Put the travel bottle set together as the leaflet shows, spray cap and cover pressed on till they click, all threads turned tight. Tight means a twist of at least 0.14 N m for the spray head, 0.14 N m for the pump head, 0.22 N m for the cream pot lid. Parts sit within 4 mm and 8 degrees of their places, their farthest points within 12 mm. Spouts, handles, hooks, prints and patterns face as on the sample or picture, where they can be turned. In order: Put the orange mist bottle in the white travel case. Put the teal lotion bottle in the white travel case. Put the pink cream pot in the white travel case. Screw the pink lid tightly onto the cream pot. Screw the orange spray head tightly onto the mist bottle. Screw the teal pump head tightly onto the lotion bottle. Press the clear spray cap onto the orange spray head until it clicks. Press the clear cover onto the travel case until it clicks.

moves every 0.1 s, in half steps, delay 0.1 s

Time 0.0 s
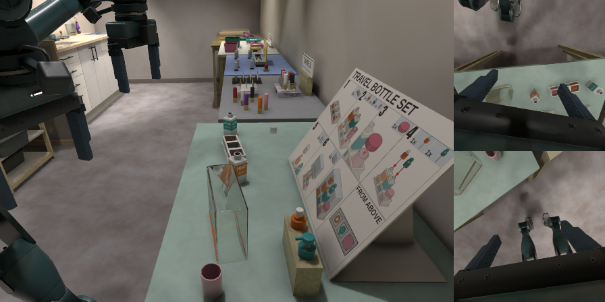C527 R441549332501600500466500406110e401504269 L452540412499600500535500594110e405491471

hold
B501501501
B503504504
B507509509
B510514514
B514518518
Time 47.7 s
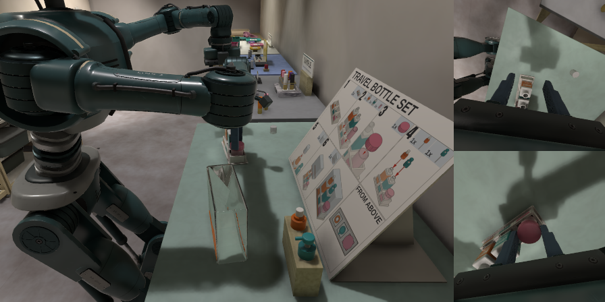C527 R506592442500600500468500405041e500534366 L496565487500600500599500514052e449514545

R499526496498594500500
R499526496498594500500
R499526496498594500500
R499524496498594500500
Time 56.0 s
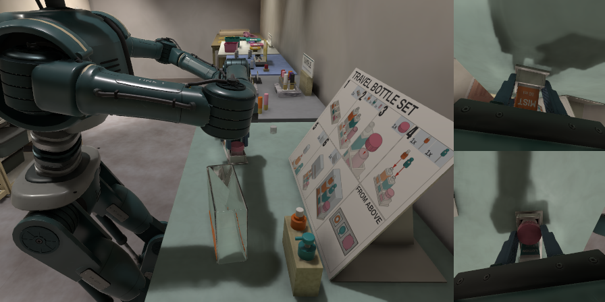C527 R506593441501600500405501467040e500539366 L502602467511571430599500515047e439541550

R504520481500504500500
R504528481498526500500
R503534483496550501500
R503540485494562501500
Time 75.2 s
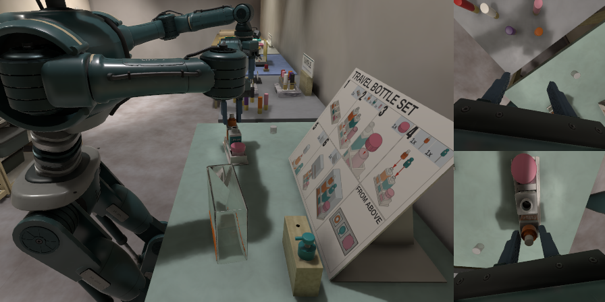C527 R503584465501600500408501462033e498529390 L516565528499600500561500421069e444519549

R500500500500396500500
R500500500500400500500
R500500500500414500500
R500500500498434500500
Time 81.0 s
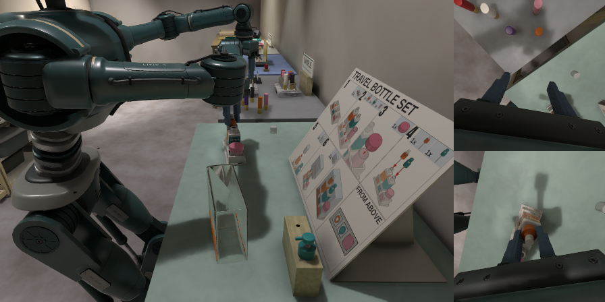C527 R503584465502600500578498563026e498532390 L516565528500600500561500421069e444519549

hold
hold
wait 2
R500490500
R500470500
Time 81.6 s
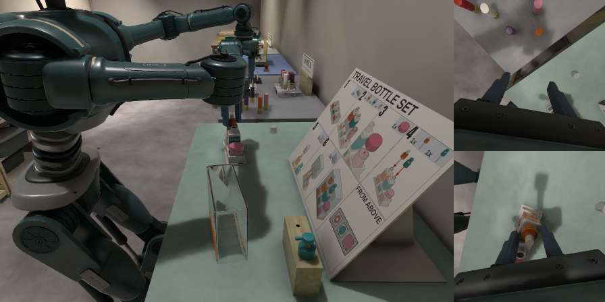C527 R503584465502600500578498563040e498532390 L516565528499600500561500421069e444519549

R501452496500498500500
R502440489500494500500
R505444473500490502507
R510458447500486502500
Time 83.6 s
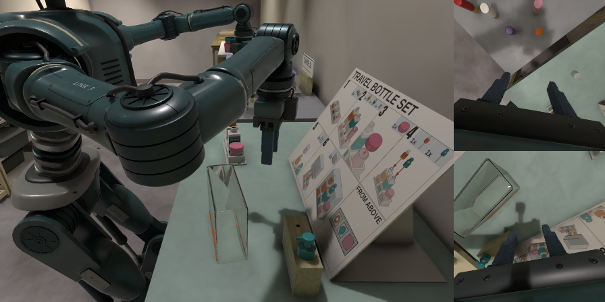C527 R522569375500600501529499596047e478528313 L516565528499600500561500421069e444519549

R522504394498480500500
R524506393498480500500
R524506393500480500500
R521508400500482500500
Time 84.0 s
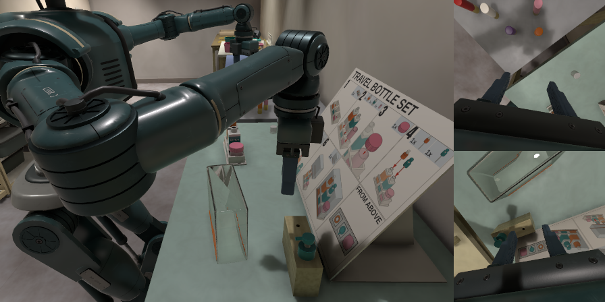C527 R526570355500600500516500599047e470528306 L516565528500600500561500421069e444519549

R518510417498484500500
R513512440498486500500
R507510466500490500500
R502504487500496500500
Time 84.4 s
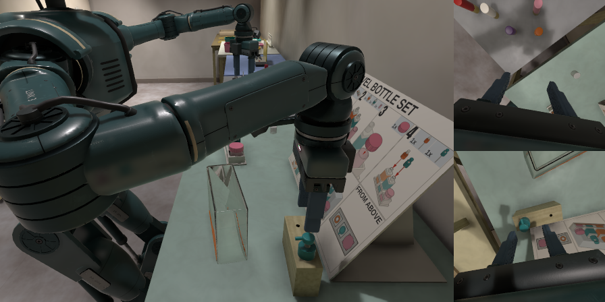C527 R530572336500600500503500600047e464528302 L516565528499600500561500421069e444519549

R500500498
hold
hold
R500518500
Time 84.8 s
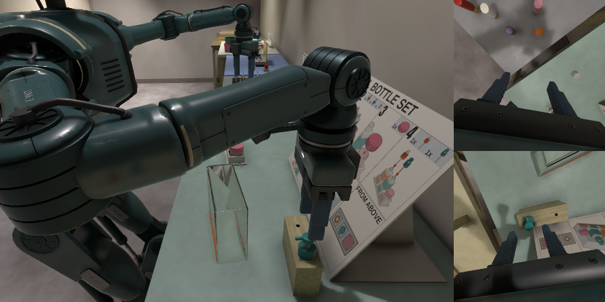C527 R530573335500600500502500600047e464528302 L516565528499600500561500421069e444519549

R500538500
R500550498
R500552498500500498500
R498544500
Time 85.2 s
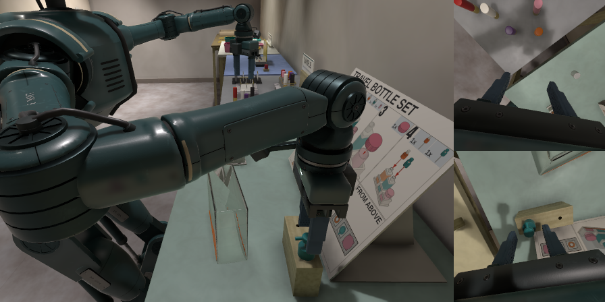C527 R531581335500600500502500600047e463530302 L516565528499600500561500421069e444519549

R498532500
R500516500
hold
hold
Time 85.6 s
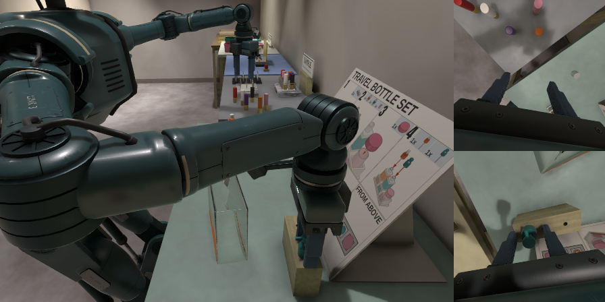C527 R530587335500600500502500600047e463531301 L516565528499600500561500421069e444519549

R500500500500500500473
Re502490500
hold
hold
hold
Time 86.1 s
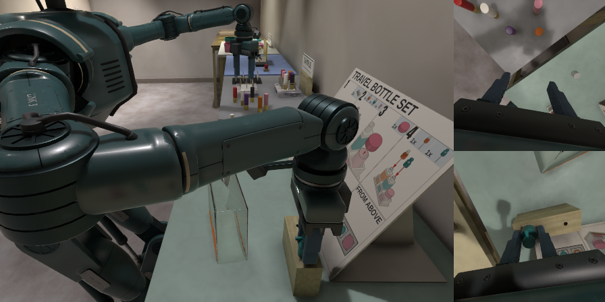C527 R530587335500600500502500600026e463530301 L516565528499600500561500421069e444520549

hold
R500500500500500500492
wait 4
R500480500 L509510486500502500477
R500458500 L520522469500504500500
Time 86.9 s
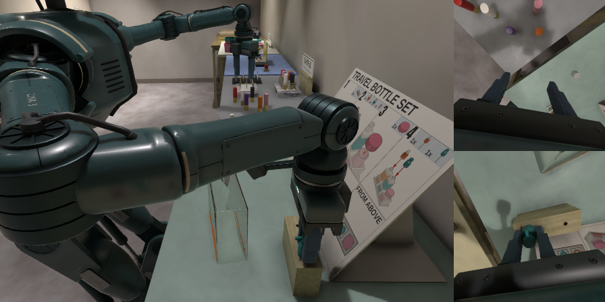C527 R530586335500600500502500600026e463530301 L516565528500600500561500421068e444520549

R502432500 L533534453500508500500
R500418502500498500500 L545542438500510500500
R500422508500486500500 L551548427500514500500
R498442519500468502500 L554548422500516500500e558512452
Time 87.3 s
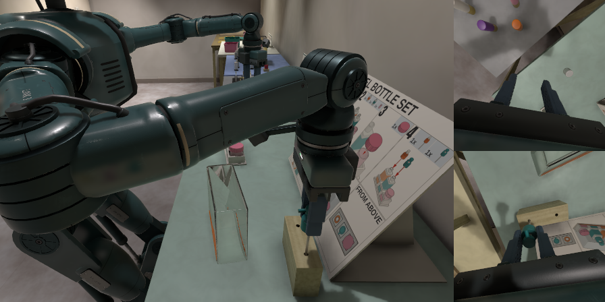C527 R530571335501600500501500600026e463527301 L524573517499600500556500417046e452522544

R494458540500450502500 L555546420500516498500e560510445
R488468562500436500500 L554546422500514498500
R483478579500428500500 L549552429500514500500
R481486589500426502500 L543552438500512500500
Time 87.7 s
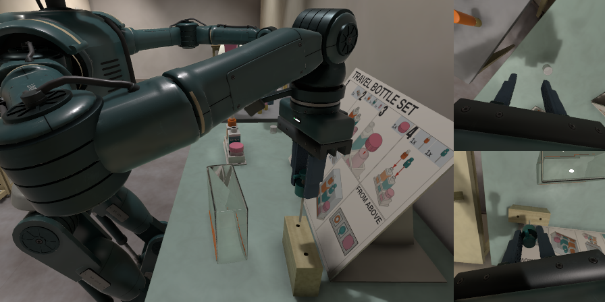C527 R528562348501600500454501589026e468525305 L536585498499600500545500411046e468527528

R480490596502426502500 L530544457500508498500
R479492600502424502500 L519534474500506498500
R477496600502426500500 L508518488
R479498600502426500500
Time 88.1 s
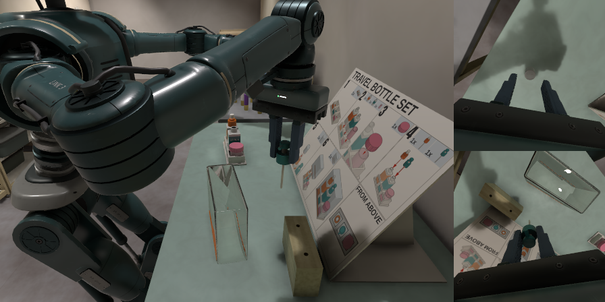C527 R523560369500600500414500550026e477525312 L541593491499600500540500408046e473531521

R479500600502426502500
R480500602500426502500e546486556 Le498498502
R479502600500426500500e542478557
R479500600502426500500e541486563
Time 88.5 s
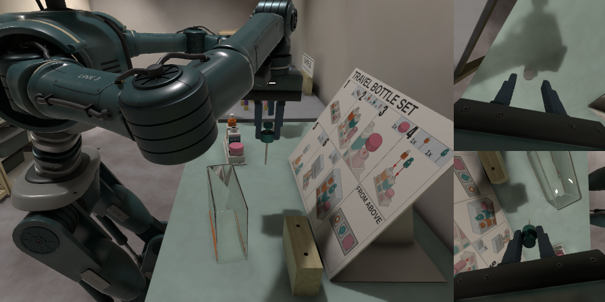C527 R519560388500600500400500504026e485524321 L541593491500600500540500409046e473530521

R478502602502426502500e540494569
R479504600502426500500
R480502602502426500500
R478502602500426500500
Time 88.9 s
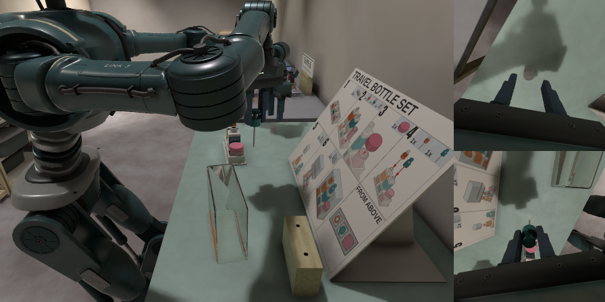C527 R514561413500600500417500444026e496522341 L541592491500600500540500409046e473530522

R477502600500426500500
R479502600502424500500
R479502600502424502500
R479504598502426502500
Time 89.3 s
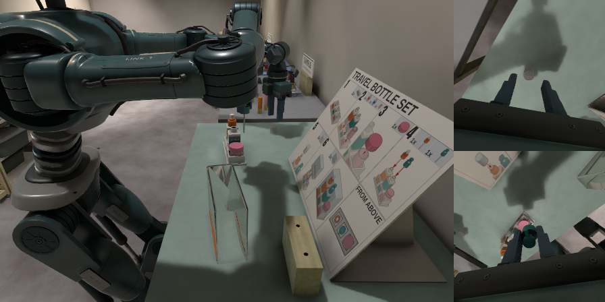C527 R510561432500600500454500411026e500521356 L541592491500600500540500409046e473530522

R481506589502430500500
R483508577502436500500
R489508555502450500500
R494508532502466500500
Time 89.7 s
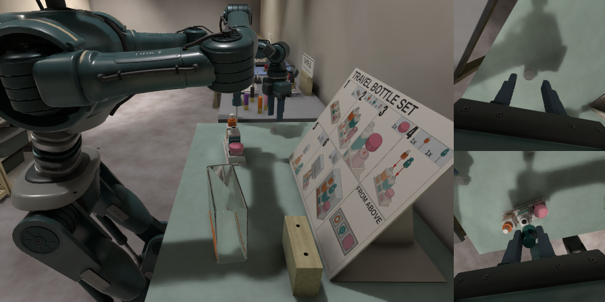C527 R506562450499600500503500400026e501521375 L541592491500600500540500409046e473530522

R496504513500482500500
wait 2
R500500500
hold
R496508499502508498500
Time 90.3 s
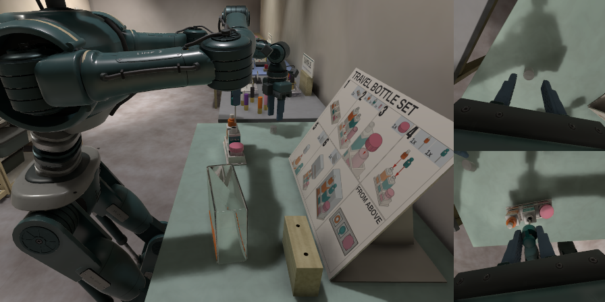C527 R505563453499600500514500401026e500522379 L541592491500600500540500409046e473530522

R491516498502514498500
R494528499
R498540500
R500546500
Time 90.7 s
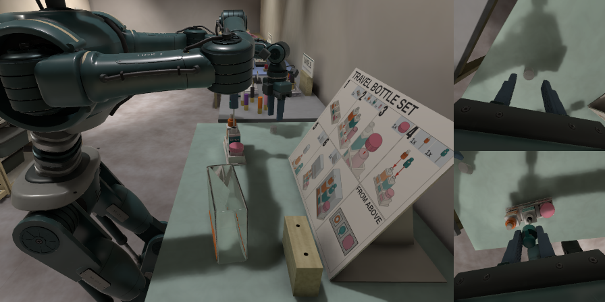C527 R504568453500600500508500400026e500525378 L541592491500600500540500409046e473530522

R500546500
R500542498500500498500
R498534500
R500518500
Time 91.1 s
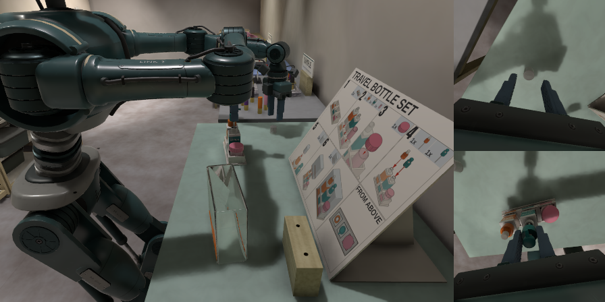C527 R504577453501600500508500400026e500529378 L541592491500600500540500409046e473530522

R500506500
hold
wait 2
R500504500
R500508500
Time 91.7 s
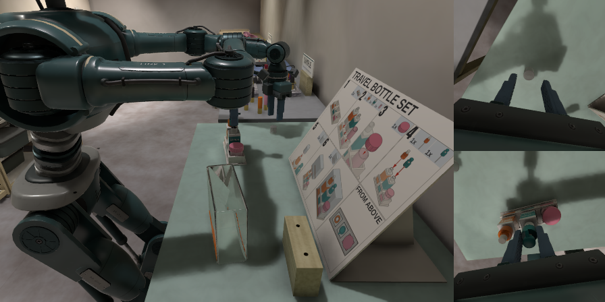C527 R504579453501600500508500400026e500530378 L541592491500600500540500409046e473530522

R500510500
R500510500
R500510500
R500510500
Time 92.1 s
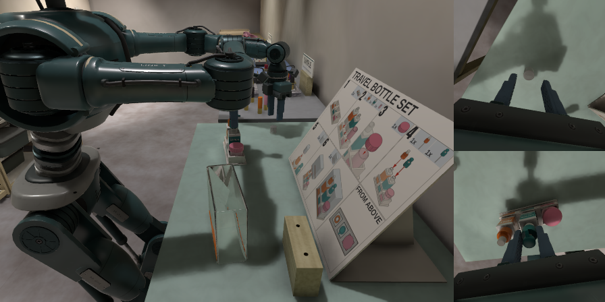C527 R504581453501600500508500400026e500531378 L541592491500600500540500409046e473530522

R500510500
R500510500
R500510500
R500510500
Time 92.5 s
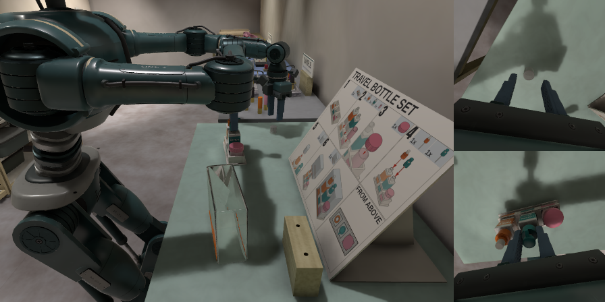C527 R504583453501600500508500400026e500532378 L541592491500600500540500409046e473530522

R500500500
hold
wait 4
R500500500500502500500
R500504500500522500500
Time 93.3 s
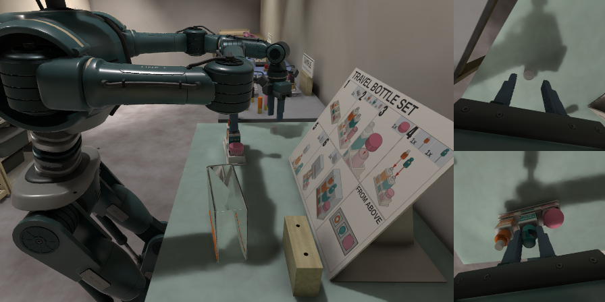C527 R504583453501600500508500400026e500532378 L541592491500600500540500409046e473530522

R500506500500546500500
R500510500500570500500
R500512500500586502500
R500510500500594502500
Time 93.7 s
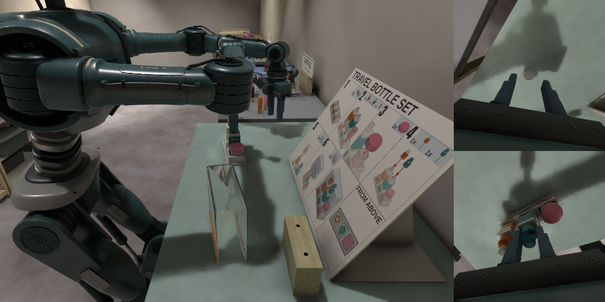C527 R504583453501600501477501403026e500532378 L541592491500600500540500409046e473530522

R500510500500594500500
R498510500500594500500
R500508500500596502500
R500508500500596502500
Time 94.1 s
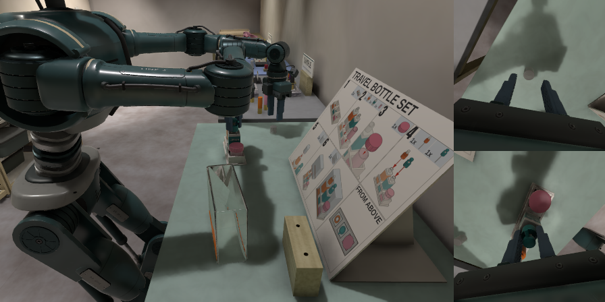C527 R504583453501600500420501440026e500533378 L541592491500600500540500409046e473530522

R498508500500596500500
R498510500500596500500
R500510500500594502500
R500510500500596502500
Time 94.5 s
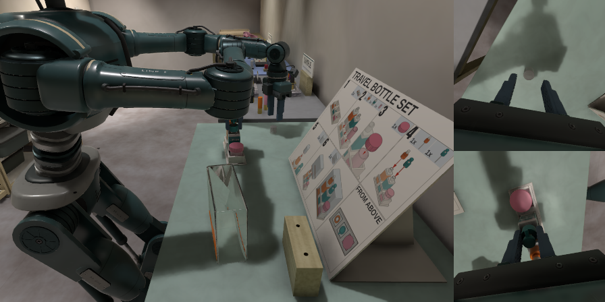C527 R504584453501600500400501506026e500535378 L541592491500600500540500409046e473530522

R500510500500596500500
R500510500500594500500
R500508500500594500500
R500508500500596500500
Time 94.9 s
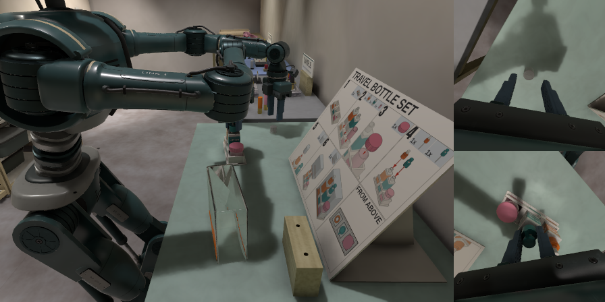C527 R504584453501600500427501569026e500536378 L541592491500600500540500409046e473530522

R500508500500596500500
R500508500500596500500
R500510500500596500500
R500510500500596498500
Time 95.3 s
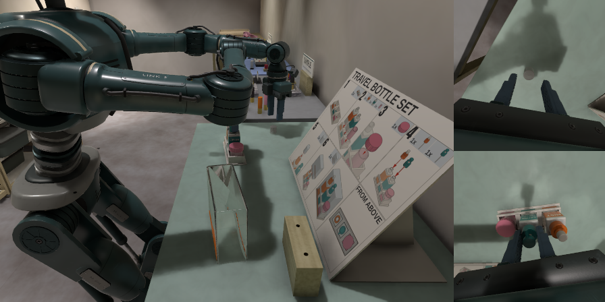C527 R504584453500600500489500599026e499538378 L541592491500600500540500409046e473530522

R500508500500594498500
R500508500500596500500
R500510500500596500500
R500510500500594500500
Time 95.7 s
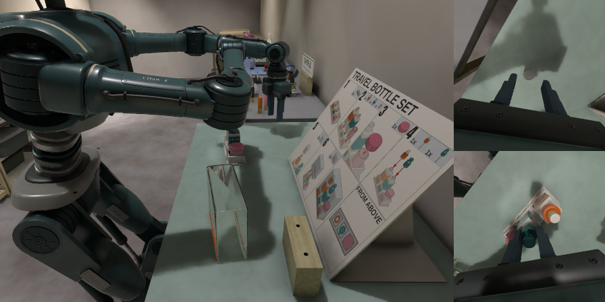C527 R504584453500600500564499577026e499540378 L541592491500600500540500409046e473530522

R500508500500584500500
R500508500500572500500
R500508500498546500500
hold
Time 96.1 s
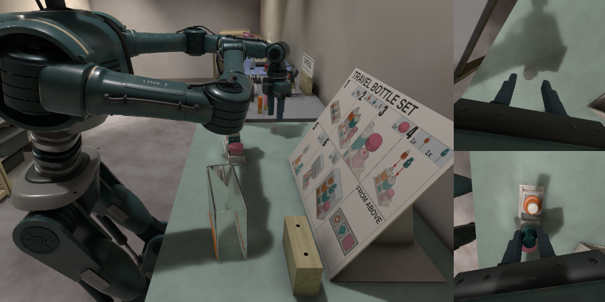C527 R504584453500600501594499534026e499542378 L541592491500600500540500409046e473530522

hold
R500500500500500500519
hold
hold
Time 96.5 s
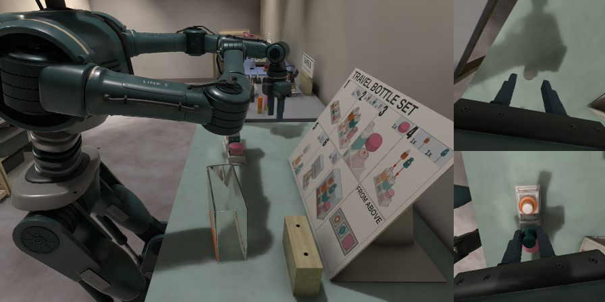C527 R504584453500600501596500527031e498542379 L541592491500600500540500409046e473530522

R500500498500496498500
R500500498500474498500
R502500500500448500500
R500500500500422500500
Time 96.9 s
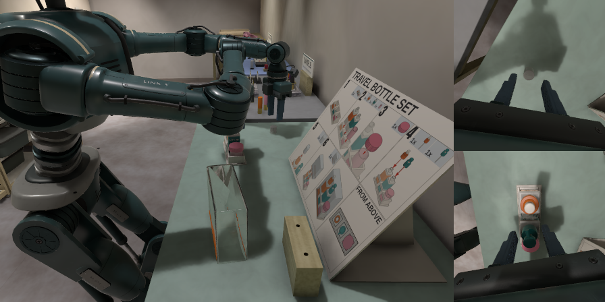C527 R504584453501600500592499540045e499541379 L541592491500600500540500409046e473530522

R500500500500402500500
R500500500500392500500
R502500500500392500500
R500500500500394500500
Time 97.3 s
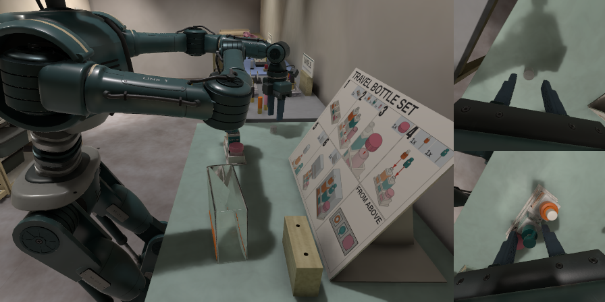C527 R504584453501600500542499591045e499538378 L541592491500600500540500409046e473530522

R500500500500392502500
R500500500498392500500
R500500500500392500500
R498500500500392500500
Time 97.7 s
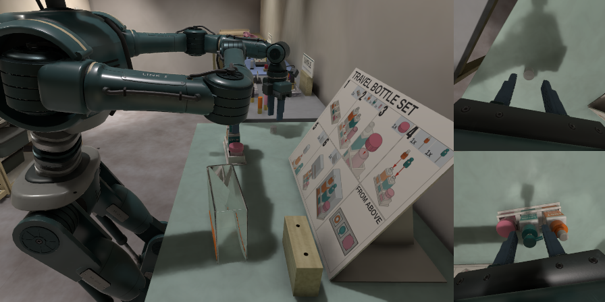C527 R504584453501600500474500596045e500537378 L541592491500600500540500409046e473530522

R500500500500392500500
R500500500500392500500
R500500500500392500500
R500500500500392502500
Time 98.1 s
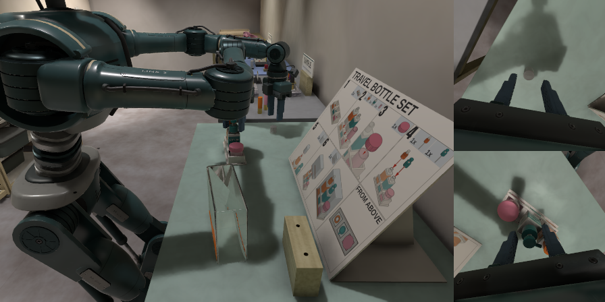C527 R504584453501600500412501548045e500534378 L541592491500600500540500409046e473530522

R500500500500392502500
R500500500500392500500
R500500500500392500500
R500500502500392500500
